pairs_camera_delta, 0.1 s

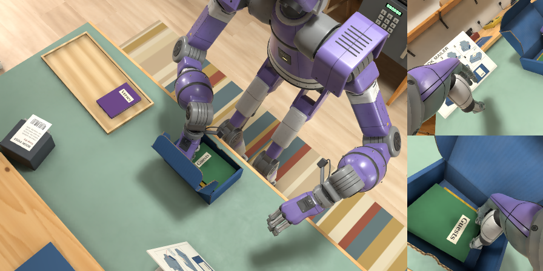R -37 76 1571, 15 26 96, -63 77 -11, 8, tips 4 12 125, 19 35 72, 6 36 72, -13 68 122. L 218 238 1336, -26 56 79, 87 -23 45, 52, tips 15 -13 124, 21 -80 125, 4 -80 125, -13 -81 121. Base. Camera 2167, 7 -49 -87

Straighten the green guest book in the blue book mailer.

R: position x=+3 y=-3 z=+0 rotation rx=-0.4 ry=-0.9 rz=-0.7 grip=+1 thumb thumb_x=+0 thumb_y=-1 thumb_z=+0 index index_x=+0 index_y=+0 index_z=+1 middle middle_x=+0 middle_y=+0 middle_z=+1 ring ring_x=+0 ring_y=+0 ring_z=+0 | L: position x=+0 y=+0 z=+0 grip=+1 thumb thumb_x=+0 thumb_y=+1 thumb_z=+0 index index_x=+0 index_y=+0 index_z=+0 ring ring_x=+0 ring_y=+0 ring_z=+0
